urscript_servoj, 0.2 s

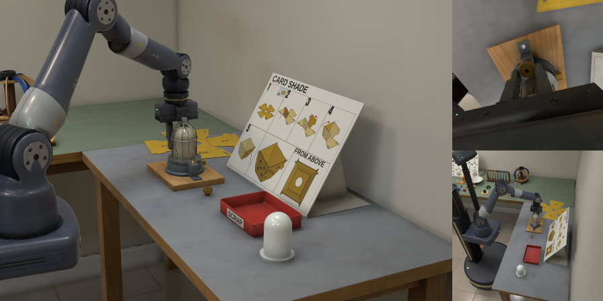R joints -32 44 71 0 65 -62, 503 276 80, 0 -1 -100, 100 8 0, 27. Torso joints 395. Camera -24 -1437 632, 35 89 -30, 93 -37 0
servoj([-0.5589, 0.7653, 1.2430, -0.0036, 1.1375, -1.0868])
rq_move(192)
set_torso([0.395])

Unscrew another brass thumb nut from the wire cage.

servoj([-0.5872, 0.7839, 1.2092, -0.0018, 1.1562, -1.0614])
rq_move(194)
